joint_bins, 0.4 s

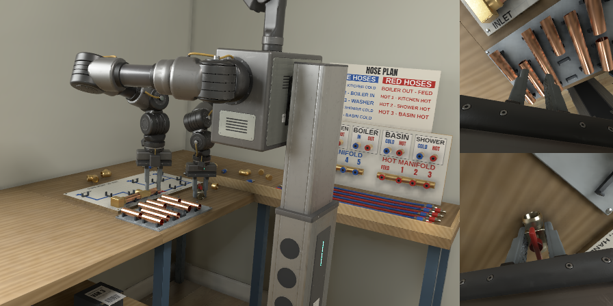R joints 81 18 -119 114 -64 -21 -134, 384 -144 3, 0 0 -100, 67 75 0, 27. L joints 90 18 -112 125 -71 -12 -26, 376 136 92, 0 0 -100, -67 -75 1, 26. Torso joints 773. Base. Camera -640 1303 542, 52 -83 -20, -84 -54 7

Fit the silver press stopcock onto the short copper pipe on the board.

143 126 141 131 116 147 167 1 128 128 128 128 128 128 128 61 128 128 128 128
